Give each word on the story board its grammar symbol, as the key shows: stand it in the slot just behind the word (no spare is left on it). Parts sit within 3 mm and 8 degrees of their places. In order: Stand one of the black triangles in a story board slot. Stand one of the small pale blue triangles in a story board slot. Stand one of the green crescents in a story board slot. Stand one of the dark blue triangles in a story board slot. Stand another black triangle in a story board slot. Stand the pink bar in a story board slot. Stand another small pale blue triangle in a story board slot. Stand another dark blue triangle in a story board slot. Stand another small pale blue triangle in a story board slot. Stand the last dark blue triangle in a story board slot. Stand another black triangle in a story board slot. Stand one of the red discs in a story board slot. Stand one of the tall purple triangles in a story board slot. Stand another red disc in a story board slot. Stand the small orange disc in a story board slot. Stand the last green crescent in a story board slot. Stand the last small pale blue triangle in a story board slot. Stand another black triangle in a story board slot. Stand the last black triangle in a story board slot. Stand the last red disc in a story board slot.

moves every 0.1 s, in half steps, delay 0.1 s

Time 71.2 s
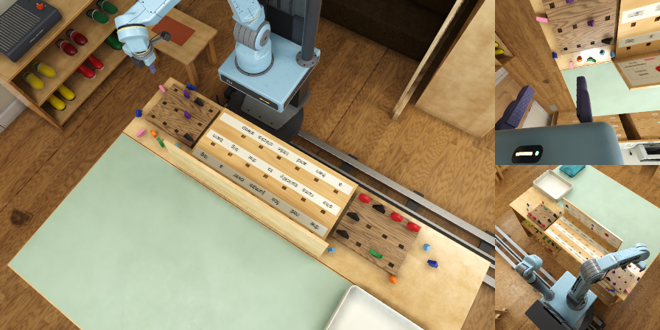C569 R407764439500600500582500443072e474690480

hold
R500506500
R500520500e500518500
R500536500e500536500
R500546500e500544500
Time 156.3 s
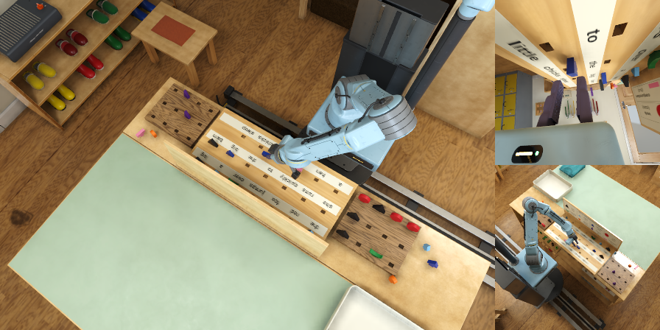C569 R503826384453582532443500418022e585726366

hold
R496514502
R491528505
R488532508
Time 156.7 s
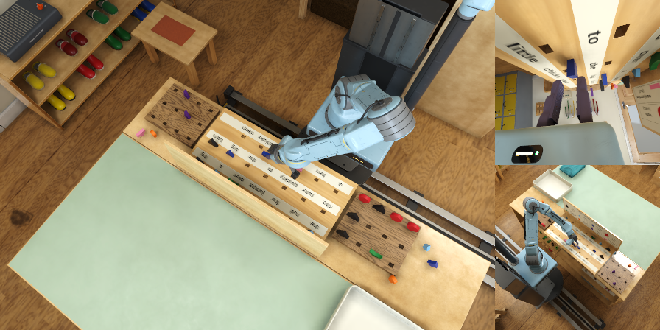C569 R501829385454582532443500418022e582728364

R491528508
R495520506
R498512506
R499506504
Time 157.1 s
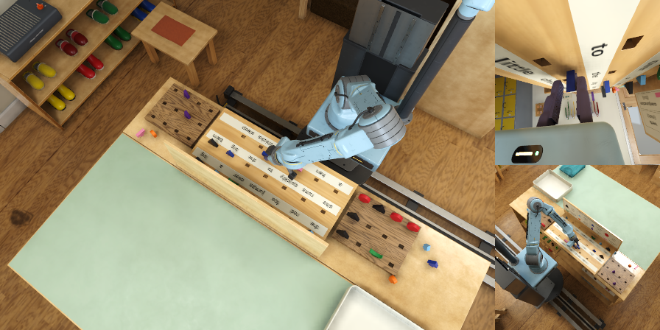C569 R500833386453582532443500418022e578731361

hold
hold
R500498500500500500478
hold
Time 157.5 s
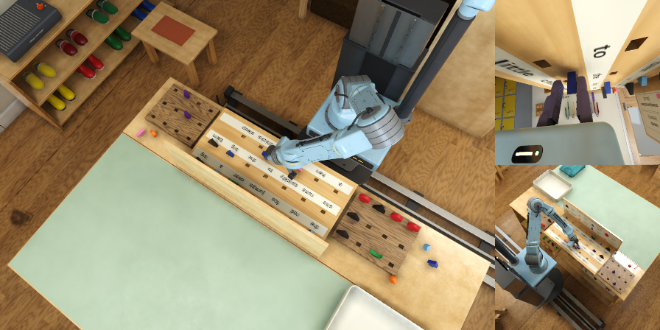C569 R500834386453582532443500418022e578731361

R500500500
hold
hold
hold
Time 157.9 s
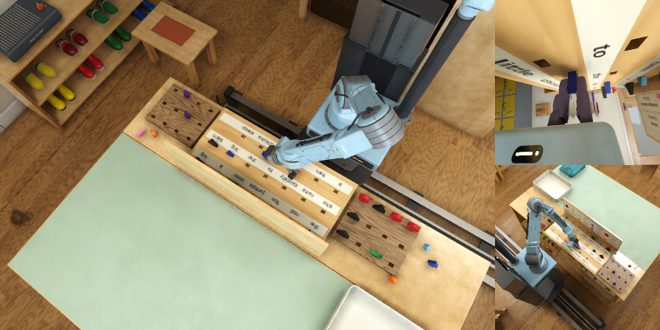C569 R500834386453582532443500418011e578731361

hold
hold
R507480501498500496500
R512462502493500489500
R516468503482500475500
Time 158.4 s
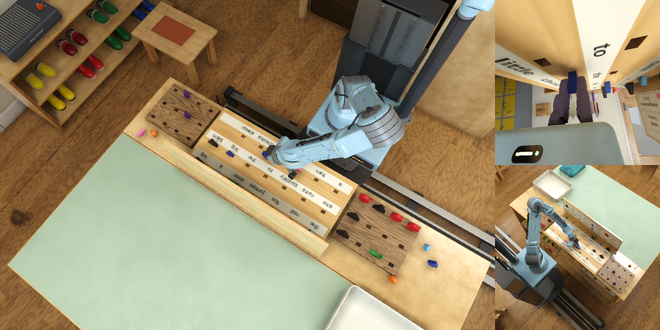C569 R500832386454583532443500418011e578729363

R518486500474500460500e429426610
R521492500469500453500e420438611
R525494498466500453500e428458596
R526494501467500452500e437474575
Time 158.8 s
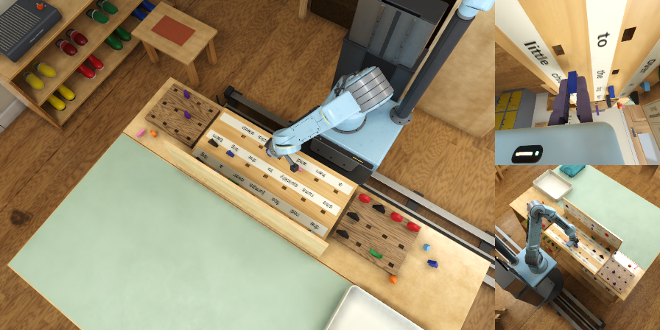C569 R505828387477596517442501418011e567715383

R528494500466500448500e439492551
R528496497462500445500e437506526
R524504496465500455500
R518514497476500469500
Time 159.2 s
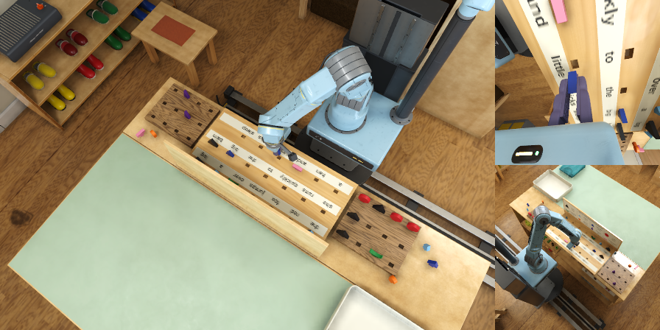C569 R511827387514599491442501418011e554712395

R513514500489500483500
R504508501495500493500
hold
R500500500
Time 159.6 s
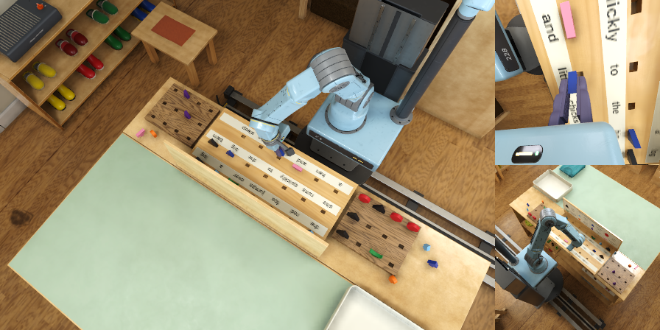C569 R513829386528594480443499418011e546714396

hold
R498502499502500501500
R497508495505500504500
R495510493505500507500
